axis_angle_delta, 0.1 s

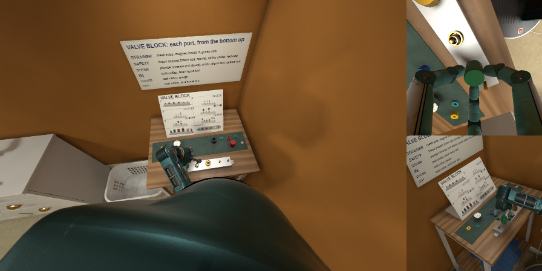R 337 222 81, 0 0 -100, -86 51 0, 36, tips 0 -26 152, 23 13 152, -22 13 152. Base. Head 20 57. Camera 96 25 844, 51 18 -84, 34 -94 0

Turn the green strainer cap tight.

position: 0.0 -0.1 0.0; rotation: 0.02 0.01 1.00 30.0; gripper: 4.1; thumb: 0.0 -0.1 0.0; index: 0.1 0.1 0.0; middle: -0.2 0.2 0.0
base: 0.0 0.0 0.0
